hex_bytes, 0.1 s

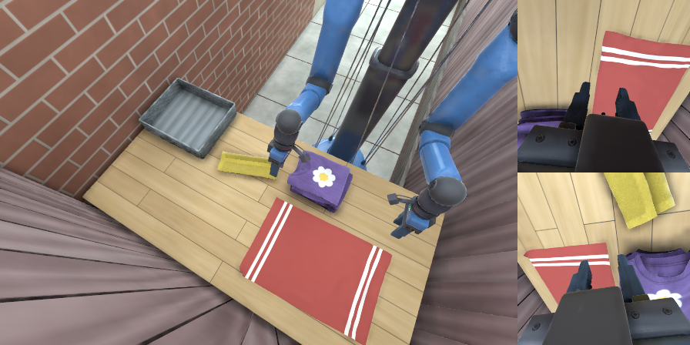R 42 801 380, -13 97 -22, 48 26 84, 41. L 430 802 159, -12 97 -22, -48 -25 -84, 40. Base. Camera 977, -3 91 41, 100 3 0

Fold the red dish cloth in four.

80080080080080080091A80080080080080080093380A89F803
